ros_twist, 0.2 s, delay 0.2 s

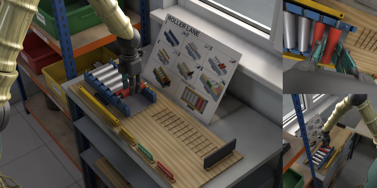R 630 -335 93, 0 1 -100, -28 -96 -1, 29. Camera -384 -1183 1128, 61 48 -63, 59 -81 -5

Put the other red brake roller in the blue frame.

twist: {linear: {x: 0.001, y: -0.002, z: -0.009}, angular: {x: 0.00, y: 0.00, z: 0.00}}
gripper: {position: 0.021}
